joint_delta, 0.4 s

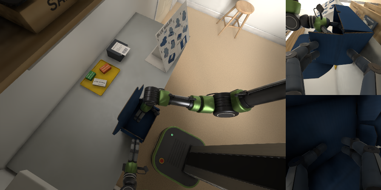R joints -20 9 84 -5 -95 -60, 508 -3 830, 11 55 -83, 14 81 56, 31, tips 0 -23 145, 12 25 147, -12 25 146. L joints 22 -6 89 45 -85 -98, 462 142 885, 34 -94 -10, 0 10 -99, 61, tips 0 39 146, 12 -40 147, -12 -38 147. Torso joints 696. Base. Camera 470 178 1617, 10 -38 -92, -89 -45 9

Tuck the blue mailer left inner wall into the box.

R501498494500503500523t500476503i500500500m500500500 L497500502500501504499t500501500i500503499m500500500
